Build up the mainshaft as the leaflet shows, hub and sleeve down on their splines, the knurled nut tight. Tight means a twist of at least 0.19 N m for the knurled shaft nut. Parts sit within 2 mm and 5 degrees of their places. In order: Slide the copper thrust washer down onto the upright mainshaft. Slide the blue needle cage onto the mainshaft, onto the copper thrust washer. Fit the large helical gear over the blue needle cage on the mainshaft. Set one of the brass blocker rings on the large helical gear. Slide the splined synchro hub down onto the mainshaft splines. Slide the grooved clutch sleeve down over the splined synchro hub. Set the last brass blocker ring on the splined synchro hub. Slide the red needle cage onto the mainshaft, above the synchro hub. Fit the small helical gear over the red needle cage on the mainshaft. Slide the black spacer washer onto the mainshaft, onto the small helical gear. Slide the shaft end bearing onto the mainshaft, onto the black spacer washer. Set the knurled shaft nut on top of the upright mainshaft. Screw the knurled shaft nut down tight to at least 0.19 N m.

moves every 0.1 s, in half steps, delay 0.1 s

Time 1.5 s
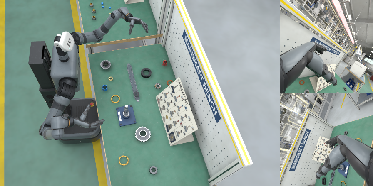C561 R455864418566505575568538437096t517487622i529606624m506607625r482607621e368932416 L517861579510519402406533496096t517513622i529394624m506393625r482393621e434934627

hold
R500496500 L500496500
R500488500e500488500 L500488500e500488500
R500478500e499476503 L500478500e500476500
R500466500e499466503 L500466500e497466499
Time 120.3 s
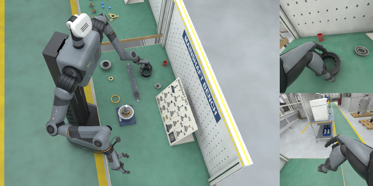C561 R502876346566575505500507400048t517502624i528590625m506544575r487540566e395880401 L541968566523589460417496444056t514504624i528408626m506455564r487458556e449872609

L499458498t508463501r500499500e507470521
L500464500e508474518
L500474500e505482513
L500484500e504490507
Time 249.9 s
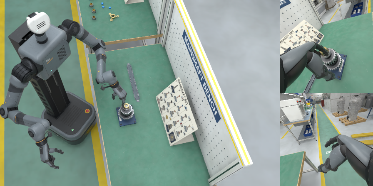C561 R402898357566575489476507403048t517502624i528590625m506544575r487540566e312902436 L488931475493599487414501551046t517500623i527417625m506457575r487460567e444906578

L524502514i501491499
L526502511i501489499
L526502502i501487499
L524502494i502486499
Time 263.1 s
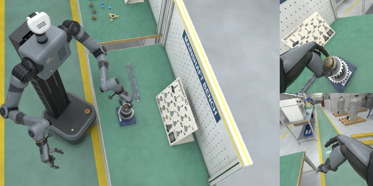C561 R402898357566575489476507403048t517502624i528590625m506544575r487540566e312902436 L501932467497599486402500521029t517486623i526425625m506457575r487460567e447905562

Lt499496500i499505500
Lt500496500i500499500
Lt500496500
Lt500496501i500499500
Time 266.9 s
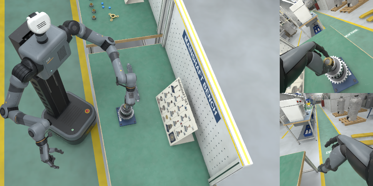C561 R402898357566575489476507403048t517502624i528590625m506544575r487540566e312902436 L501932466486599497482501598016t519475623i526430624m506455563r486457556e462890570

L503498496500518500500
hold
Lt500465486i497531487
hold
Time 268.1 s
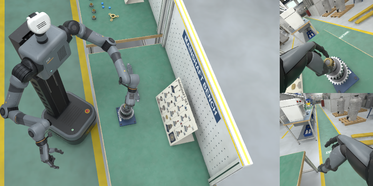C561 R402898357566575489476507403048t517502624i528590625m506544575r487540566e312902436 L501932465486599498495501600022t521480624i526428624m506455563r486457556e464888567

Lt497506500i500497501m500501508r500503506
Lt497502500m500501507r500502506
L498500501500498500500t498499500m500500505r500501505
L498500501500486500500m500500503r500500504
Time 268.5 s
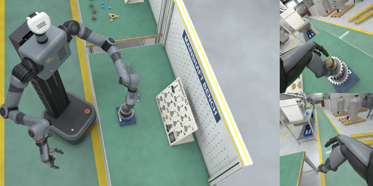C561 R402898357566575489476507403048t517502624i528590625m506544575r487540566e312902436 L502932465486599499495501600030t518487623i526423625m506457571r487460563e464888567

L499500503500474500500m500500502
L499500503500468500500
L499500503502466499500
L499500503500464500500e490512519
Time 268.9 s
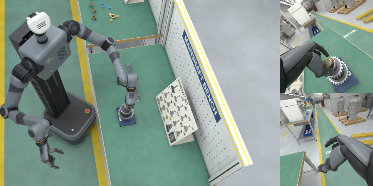C561 R402898357566575489476507403048t517502624i528590625m506544575r487540566e312902436 L502932465486599496479501598029t517485623i526423625m506457574r487460566e462890570

L498500501500464500500
L498500501500466500500
L498500501499466498500
L497500504500464500500
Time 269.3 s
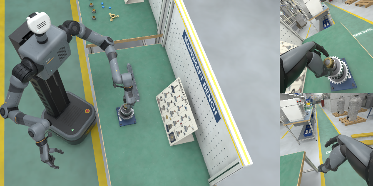C561 R402898357566575489476507403048t517502624i528590625m506544575r487540566e312902436 L501932466487599493453501589029t517485623i526423625m506457574r487460566e460893573

L496500502500464500500
L498500501502466499500
L498502501502466499500
L498500501500464500500
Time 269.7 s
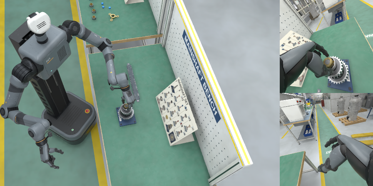C561 R402898357566575489476507403048t517502624i528590625m506544575r487540566e312902436 L501932466490599490432501573029t517485623i526423625m506457574r487460566e456897573

L498500501500466500500
L499500503500466500500
L498502501500464500500
L498500501502466499500
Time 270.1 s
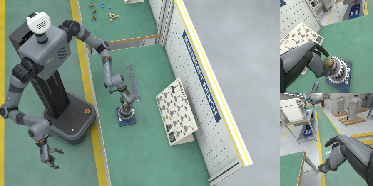C561 R402898357566575489476507403048t517502624i528590625m506544575r487540566e312902436 L501932466493599487415501552029t517485623i526423625m506457574r487460566e452901570

L498500501502466499500
L498500501502468499500
L498500501500474500500
L498500501500484500500
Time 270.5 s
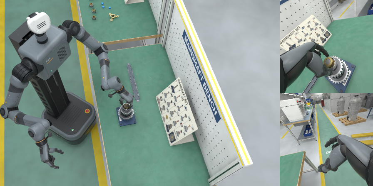C561 R402898357566575489476507403048t517502624i528590625m506544575r487540566e312902436 L501932467496599486404501528029t517485623i526423625m506457574r487460566e449904565

hold
hold
hold
Lt500495500i500506499
hold
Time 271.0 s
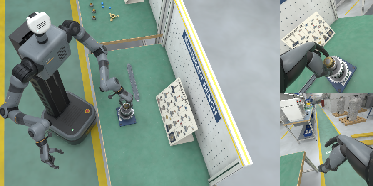C561 R402898357566575489476507403048t517502624i528590625m506544575r487540566e312902436 L500932467497599486402501521028t517485623i526423625m506457574r487460566e448904563

Li500505500
Lt500496500i500499500
Li500499500
Lt500497500
Lt500497500
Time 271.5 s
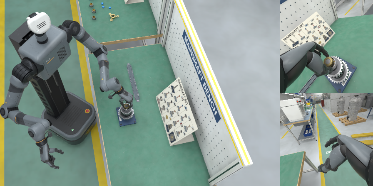C561 R402898357566575489476507403048t517502624i528590625m506544575r487540566e312902436 L501932467497599486402501521021t517478623i526425625m506457574r487460566e448904563

Lt500496500
hold
Lt500489498i499512498m500500499r500500499
Lt502477493i498525493m500500497r500500497
Lt504466487i497534487
Lt504467487m500500497r500500497
Lt505466487i497534486m500500497r500500497
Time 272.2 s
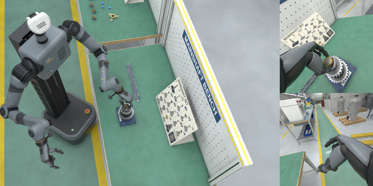C561 R402898357566575489476507403048t517502624i528590625m506544575r487540566e312902436 L500932466497599486402501521015t515474623i526428625m506457572r487460564e448904563

L503500501500508500500t506466487m500500497r500500497
L503500501500520500500m500500497r500500497e514490517
R501500502 L503500501500530500500
L502500499500536500500m500500497r500499497
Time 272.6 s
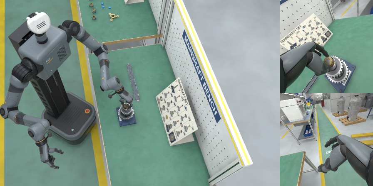C561 R402898357566575489476507403048t517502624i528590625m506544575r487540566e312902436 L501932466496599486405501530015t516474623i526428625m506456568r487460560e449903565

L502498499500538500500
L502498499498538501500
L502500499497538499500m500499498r500499499
L501500497499538498500
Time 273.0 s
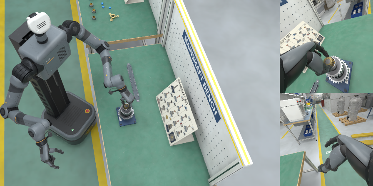C561 R402898357566575489476507403048t517502624i528590625m506544575r487540566e312902436 L501932467492599488416500555016t518475624i526428625m506456565r487459557e452901570

L501498497500536500500
L504500500500532500500
L506500503500524500500
L506498503
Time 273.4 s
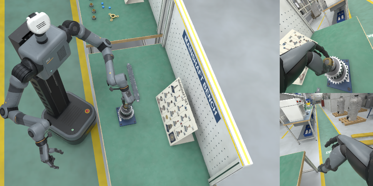C561 R402898357566575489476507403048t517502624i528590625m506544575r487540566e312902436 L500932466490599490433501574015t518475624i526430624m506455564r487458557e456898572

hold
L509500504500500500500t504465486i498530488r500499499
L510500506
R505500502 L511500508
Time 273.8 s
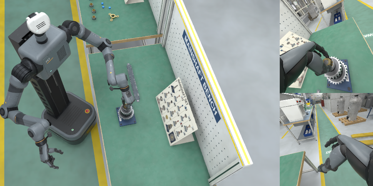C561 R401898357566575489476507403048t517502624i528590625m506544575r487540566e312902436 L500932465489599490435501576014t516474623i525432624m506455564r486458556e456897572

Lt502481495i499516496
Lt500501500i500501500r500501501
Lt500501500i500499500
R501498502 L510500506t500501500
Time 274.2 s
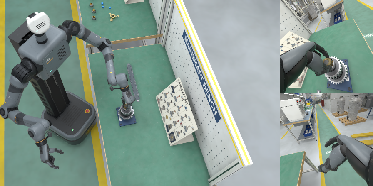C561 R402898356566575489476507403048t517502624i528590625m506544575r487540566e312902436 L500932465489599490436501576017t517476624i526430625m506455564r487458557e456897573

L507500505t499501500i500499500
Lt499501499i500499499
Lt499509499i501492500m500501504r500501503
Lt500516499i502485500m500500506r500501505
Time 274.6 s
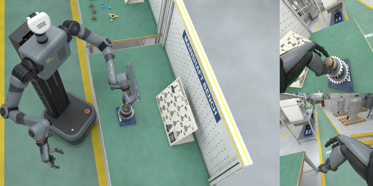C561 R402898357566575489476507403048t517502624i528590625m506544575r487540566e312902436 L501932466490599490435501576021t517479623i526427624m506455564r487458557e456897573

Lt500518500i502481500m500500506r500501505
Lt501517500i502482500m500500506r500500506
R497500499 L499500498t500514501i501488501m500500505r500500505
hold
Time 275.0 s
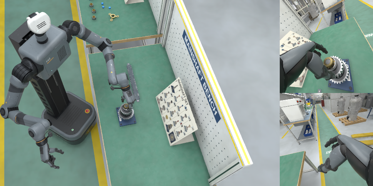C561 R402898357566575489476507403048t517502624i528590625m506544575r487540566e312902436 L501932466490599490435501576054t517500623i528404625m506456572r487459564e456897573

R500500500 L500500500m500500502
Li500501500
hold
hold
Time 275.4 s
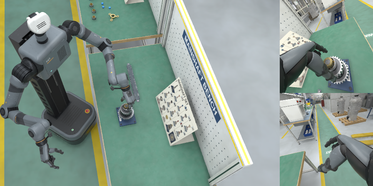C561 R402898357566575489476507403048t517502624i528590625m506544575r487540566e312902436 L501932466490599490435501576061t516506624i528401626m506456575r487459566e456897573

L500490500
L498476501
L499462503
L497454504
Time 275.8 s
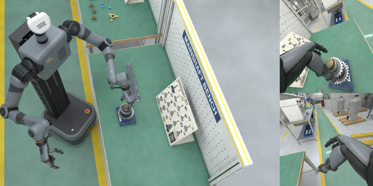C561 R402898357566575489476507403048t517502624i528590625m506544575r487540566e312902436 L501928466489599490435501576061t516506624i528401625m506456575r487459566e457896573

L488448511
L476448527
L467456539
L459470545e494496547
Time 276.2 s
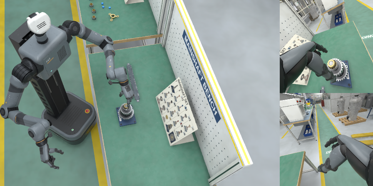C561 R402898356566575489476507403048t517502624i528590625m506544575r487540566e312902436 L497917470490599490435501576061t516506624i528401625m506456575r487459566e458894576

L460484543
L468496533
L479500520
hold
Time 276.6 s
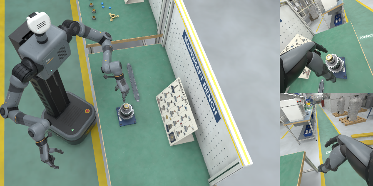C561 R402898357566575489476507403048t517502624i528590625m506544575r487540566e312902436 L490914478490599490435501576061t516506624i528401625m506456575r487459566e456894585

hold
hold
hold
hold
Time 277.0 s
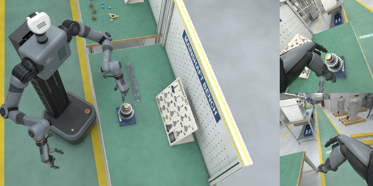C561 R402898357566575489476507403048t517502624i528590625m506544575r487540566e312902436 L489914479490599490435501576061t516506624i528401625m506456575r487459566e455894586

hold
hold
hold
hold
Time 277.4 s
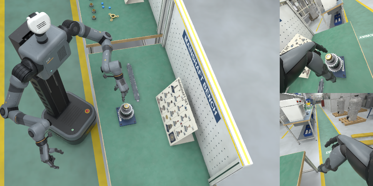C561 R402898357566575489476507403048t517502624i528590625m506544575r487540566e312902436 L489914479489599490435501576061t516506624i528401625m506456575r487459566e455894586

hold
hold
hold
hold
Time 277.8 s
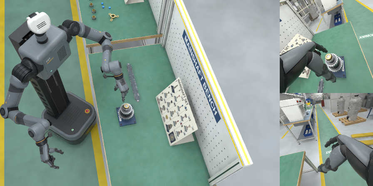C561 R402898357566575489476507403048t517502624i528590625m506544575r487540566e312902436 L489914479489599490435501576061t516506624i528401625m506456575r487459566e455894586

done
